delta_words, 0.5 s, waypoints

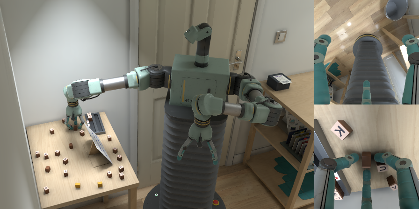R -428 1339 1733, 0 100 0, -93 0 37, 37, tips 0 -27 147, 23 13 146, -23 14 147. L 203 1003 1144, 0 100 0, -93 0 -37, 142, tips 0 82 147, 71 -41 147, -71 -41 147. Base. Camera 1361, 2 56 83, 100 -4 0

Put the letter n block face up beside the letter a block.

R right 0 tipaway 0 close 12t500509500i492496500m500500500 L right 0 B500500500
